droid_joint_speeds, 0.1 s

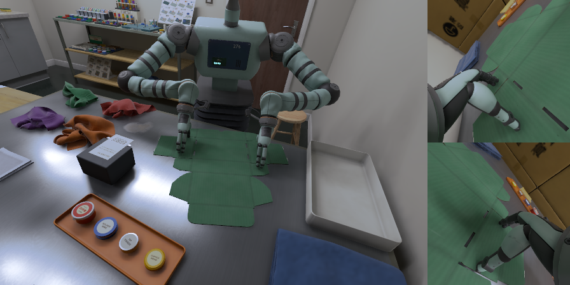R joints 52 48 -54 122 59 -110 114, 481 -142 12, 3 -1 -100, 99 -10 3, 81, tips 14 -12 102, 18 89 104, 4 91 105. L joints 56 51 -56 114 56 -90 93, 523 143 13, 4 0 -100, -99 10 -4, 81, tips 12 12 103, 18 -89 104, 4 -90 105. Torso joints 192. Base. Camera 1133 -25 509, -80 -1 -59, -6 100 7

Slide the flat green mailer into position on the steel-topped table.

[-0.02, 0.00, -0.03, 0.05, 0.02, -0.12, 0.15, 0.08, -0.001, 0.016, 0.008, 0.000, 0.000, 0.000, 0.000, 0.000, 0.000, 0.02, -0.05, -0.01, -0.06, 0.00, 0.00, -0.01, 0.09, 0.000, 0.000, 0.000, 0.000, 0.000, 0.000, 0.000, 0.000, 0.000, 0.002, 0.000, 0.000, 0.00]
